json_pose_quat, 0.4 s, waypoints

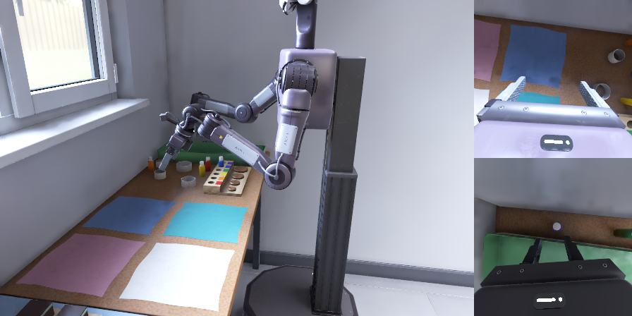R 571 -515 105, 13 -33 -93, -98 -17 -8, 46. L 528 171 185, 50 -1 -87, 0 -100 1, 110. Base. Camera 109 1301 606, 14 -94 -33, -99 -15 1
{"right": {"position": [0.571, -0.515, 0.105], "rotation": [0.085, 0.749, -0.637, 0.161], "gripper": 0.046}, "left": {"position": [0.528, 0.171, 0.185], "rotation": [0.003, 0.966, -0.001, 0.257], "gripper": 0.110}, "base": [0.000, 0.000, 0.000]}

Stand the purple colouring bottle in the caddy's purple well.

{"right": {"position": [0.570, -0.535, 0.103], "rotation": [0.123, 0.705, -0.688, 0.126]}, "base": [0.000, 0.000, -0.001]}
